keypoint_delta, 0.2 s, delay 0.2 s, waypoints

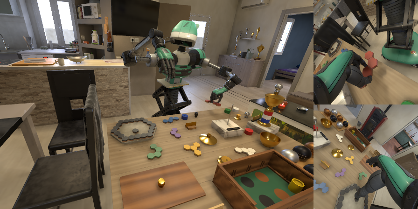R 65 180 814, 0 100 0, 53 0 -85, 96, tips 15 -12 123, 21 106 124, 4 106 125, -13 107 122, -28 104 102. L 491 447 1085, 0 100 -1, 99 0 -14, 18, tips 15 -23 124, 15 -68 125, 6 -45 63, -10 -42 56, -22 -42 51. Base. Camera 551, 2 41 91, 100 -5 0

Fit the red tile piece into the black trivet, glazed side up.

R498501499500499501500500501t500500500 L498499499486501502514501498t501483496i502516495m500500501r500500500l501501501 B530386394
